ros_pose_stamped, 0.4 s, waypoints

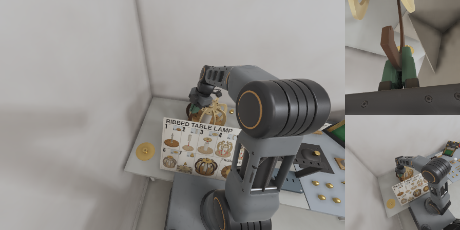R 453 142 235, -18 20 -96, -77 -64 1, 5. Base. Camera 14 179 737, 61 10 -79, 17 -99 0
pose: {position: {x: 0.4529, y: 0.1419, z: 0.2353}, orientation: {x: -0.897, y: 0.422, z: 0.123, w: 0.055}}
gripper: {position: 0.0045}
base: {forward: 0.0000, left: 0.0000, turn_left: 0.000}

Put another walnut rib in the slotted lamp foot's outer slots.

pose: {position: {x: 0.4777, y: 0.1361, z: 0.1998}, orientation: {x: -0.886, y: 0.444, z: 0.119, w: 0.060}}
gripper: {position: 0.0000}
